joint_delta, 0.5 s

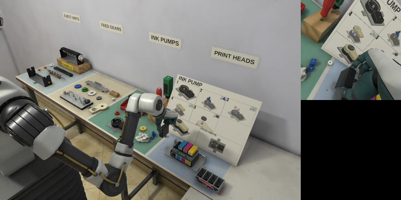R joints 23 26 119 24 -100 13, 494 -324 128, 0 0 -100, 100 -2 0, 26, tips 15 18 124, 16 74 125, 7 44 64, -10 40 57, -21 39 52. Torso joints 343. Base. Camera -151 -775 803, 64 53 -55, 63 -78 -2

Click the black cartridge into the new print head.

R452667434644640524485t505544483i505457482m500501498r500503498l500501499 B500500500
